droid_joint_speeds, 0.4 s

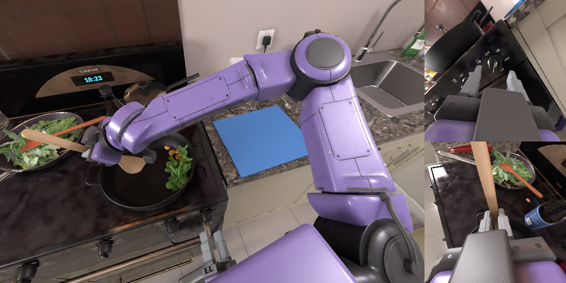R joints 120 22 72 111 -102 -41 52, 499 119 1083, 52 62 -59, 85 -46 27, 16. L joints -12 13 94 106 106 -90 64, 238 -90 848, 99 -17 0, -11 -63 -77, 56. Torso joints 733. Base. Head -26 50. Camera 120 -34 1445, 58 -28 -77, -44 -90 0

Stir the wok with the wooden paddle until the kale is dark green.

[-0.23, 0.15, -0.08, -0.09, -0.46, 0.25, -0.04, 1.00, 0.00, 0.00, 0.00, 0.00, 0.00, 0.00, 0.00, 0.40, 0.000, 0.000, 0.000, 0.000, 0.00, 0.00]
